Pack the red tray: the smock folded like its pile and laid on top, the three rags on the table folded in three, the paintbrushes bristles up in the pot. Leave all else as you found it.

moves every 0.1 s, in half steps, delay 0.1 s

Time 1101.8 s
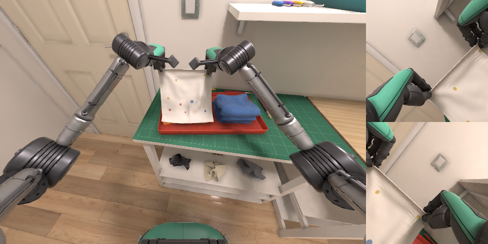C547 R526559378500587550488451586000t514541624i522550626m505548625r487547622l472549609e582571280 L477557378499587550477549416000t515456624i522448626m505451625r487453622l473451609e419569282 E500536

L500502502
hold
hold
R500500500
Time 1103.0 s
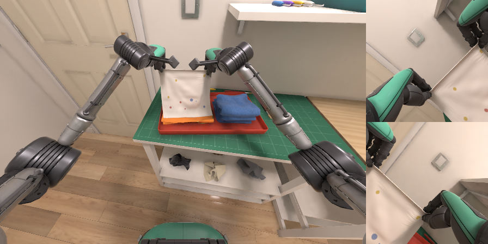C547 R526560379500587550488450586000t514541624i522550626m505548625r487547622l472549609e582571280 L477557378499587550477549416000t515456624i522448626m505451625r487453622l473451609e419569282 E500536

hold
R499496488 L499496490
R499494478 L499494478
R499494474 L499492474
R499494474e514500493 L499492474
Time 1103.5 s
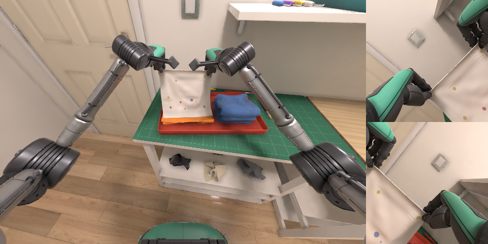C547 R526559376500587550488450586000t514541624i522550626m505548625r487547622l472549609e583571280 L477556376500586550477549416000t515456624i522448626m505451625r487453622l473451609e419570281 E500536

R499494476 L497492474
R499494476 L497494474
R499496474 L499494474
R499498474 L499496474
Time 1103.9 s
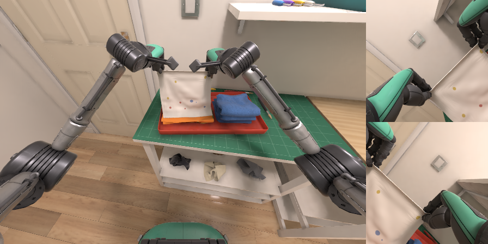C547 R526558370500587550488450586000t514541624i522550626m505548625r487547622l472549609e586572278 L477554370500586550478549416000t515456624i522448626m505451625r487453622l473451609e417571279 E500536

R497498474 L499498474
R497498474 L499498474
R499498474 L497498476
R499498474 L497498474
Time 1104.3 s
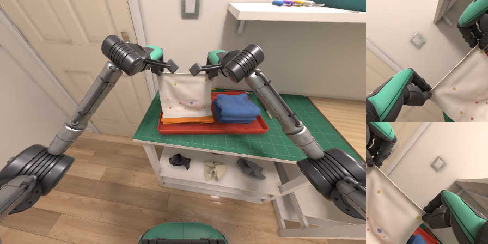C547 R525558364500587550488450586000t514541624i522550626m505548625r487547622l472549609e587573276 L476554364499586550478549416000t515456624i522448626m505451625r487453622l473451609e415572277 E500536

R499498474 L499498474
R499498476 L499498476
R499498484 L499498484
hold
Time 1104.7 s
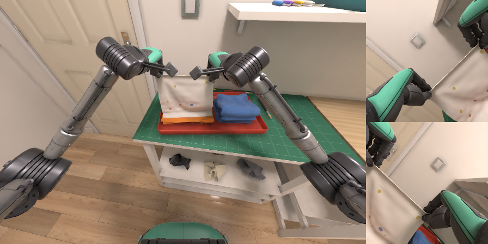C547 R525557360500587550488450586000t514541624i522550626m505548625r487547622l472549609e588574274 L477554360500586550477549416000t515456624i522448626m505451625r487453622l473451609e414573276 E500536

hold
hold
L500500500
hold
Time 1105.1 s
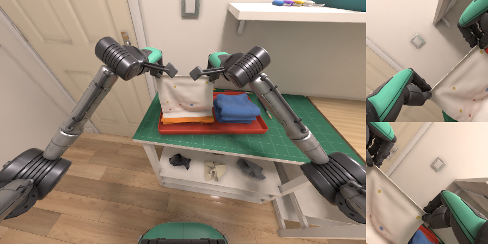C547 R525557360500587550488450586000t514541624i522550626m505548625r487547622l472549609e588574274 L476554359500587550477549416000t515456624i522448626m505451625r487453622l473451609e414573276 E500536

hold
hold
hold
hold
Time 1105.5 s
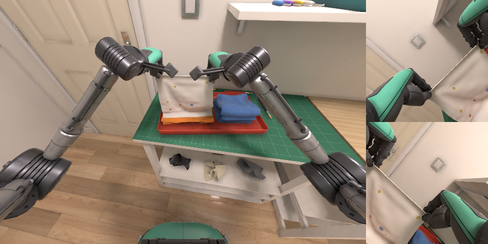C547 R525557360500587550488450586000t514541624i522550626m505548625r487547622l472549609e588574274 L477554360500587550477549416000t515456624i522448626m505451625r487453622l473451609e414573276 E500536

R502488494 L502488494
R503476488498500500500 L501478488498500500500
R503470484 L503472484
R503474482496500500500 L505474482498500500500e501484510
